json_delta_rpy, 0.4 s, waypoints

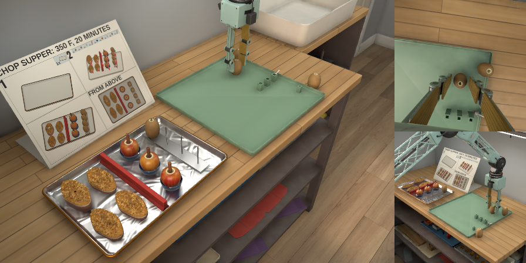R 955 -139 55, 0 0 -100, 0 -100 0, 58. Camera 211 810 728, 54 -53 -65, -71 -71 -1

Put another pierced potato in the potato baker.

{"arm": {"position": {"x": -0.5, "y": -0.3, "z": -3.1}, "rotation": {"roll": 0.0, "pitch": -0.3, "yaw": 0.0}}}
